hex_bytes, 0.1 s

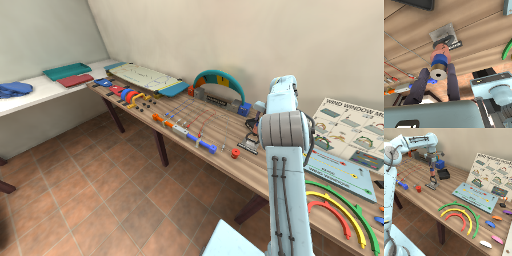R 382 441 508, -1 100 -1, 68 0 -73, 38. Base. Camera 1459, 0 69 72, 100 0 0

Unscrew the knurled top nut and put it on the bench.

8007FB7FF800800800FDB800800800
